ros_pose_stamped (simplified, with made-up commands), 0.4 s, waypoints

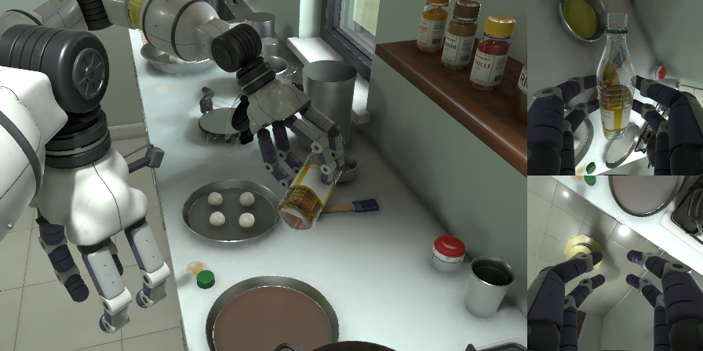R 577 34 1131, 0 0 -100, 84 -54 0, 50, tips 29 -38 234, 29 38 235, -29 38 234, -29 -37 235. L 826 551 1008, 59 -22 -78, 69 -35 63, 64, tips 29 44 233, 29 -46 233, -29 -45 233, -29 45 233. Camera 884 -407 1678, -15 80 -58, 98 19 0
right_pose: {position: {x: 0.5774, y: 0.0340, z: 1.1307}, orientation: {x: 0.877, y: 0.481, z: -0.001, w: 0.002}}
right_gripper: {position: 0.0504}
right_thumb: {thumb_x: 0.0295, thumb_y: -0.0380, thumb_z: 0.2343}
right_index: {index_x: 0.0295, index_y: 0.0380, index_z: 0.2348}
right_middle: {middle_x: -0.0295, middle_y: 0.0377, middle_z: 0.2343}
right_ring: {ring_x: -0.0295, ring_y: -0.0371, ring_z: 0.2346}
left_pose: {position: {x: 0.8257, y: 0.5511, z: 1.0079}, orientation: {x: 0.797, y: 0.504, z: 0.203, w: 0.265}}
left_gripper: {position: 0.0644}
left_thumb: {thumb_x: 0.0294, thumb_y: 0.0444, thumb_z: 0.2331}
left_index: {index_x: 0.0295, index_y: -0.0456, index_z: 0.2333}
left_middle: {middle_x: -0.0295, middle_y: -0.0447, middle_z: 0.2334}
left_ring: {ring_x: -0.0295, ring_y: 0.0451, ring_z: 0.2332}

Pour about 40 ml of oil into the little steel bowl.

right_pose: {position: {x: 0.5773, y: 0.0336, z: 1.1306}, orientation: {x: 0.877, y: 0.481, z: -0.002, w: 0.001}}
right_thumb: {thumb_x: 0.0295, thumb_y: -0.0378, thumb_z: 0.2343}
right_index: {index_x: 0.0295, index_y: 0.0381, index_z: 0.2349}
right_middle: {middle_x: -0.0295, middle_y: 0.0373, middle_z: 0.2338}
right_ring: {ring_x: -0.0295, ring_y: -0.0369, ring_z: 0.2340}
left_pose: {position: {x: 0.8260, y: 0.5521, z: 1.0005}, orientation: {x: 0.789, y: 0.513, z: 0.175, w: 0.290}}
left_gripper: {position: 0.0496}
left_thumb: {thumb_x: 0.0295, thumb_y: 0.0193, thumb_z: 0.2254}
left_index: {index_x: 0.0295, index_y: -0.0079, index_z: 0.2218}
left_middle: {middle_x: -0.0295, middle_y: -0.0080, middle_z: 0.2218}
left_ring: {ring_x: -0.0295, ring_y: 0.0056, ring_z: 0.2194}
